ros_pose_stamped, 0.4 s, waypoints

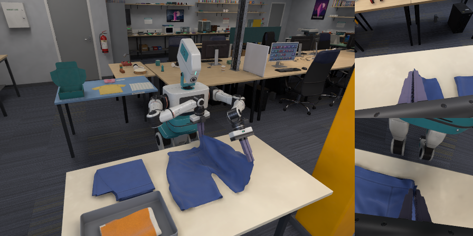R 338 -26 877, 1 14 -99, -3 99 14, 7. L 743 32 936, 68 1 -74, 1 -100 0, 3. Base. Camera 1375 -700 1635, -80 38 -46, 42 91 1
right_pose: {position: {x: 0.3382, y: -0.0259, z: 0.8772}, orientation: {x: -0.015, y: 0.997, z: 0.072, w: 0.005}}
right_gripper: {position: 0.0073}
left_pose: {position: {x: 0.7425, y: 0.0324, z: 0.9360}, orientation: {x: -0.932, y: -0.003, z: -0.363, w: 0.003}}
left_gripper: {position: 0.0029}
base: {forward: 0.0000, left: 0.0000, turn_left: 0.000}

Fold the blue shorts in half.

right_pose: {position: {x: 0.3371, y: -0.0472, z: 0.8898}, orientation: {x: -0.016, y: 0.996, z: 0.086, w: 0.004}}
right_gripper: {position: 0.0041}
left_pose: {position: {x: 0.7402, y: 0.0114, z: 0.9531}, orientation: {x: -0.928, y: 0.003, z: -0.373, w: -0.001}}
left_gripper: {position: 0.0003}
base: {forward: 0.0001, left: 0.0000, turn_left: 0.000}
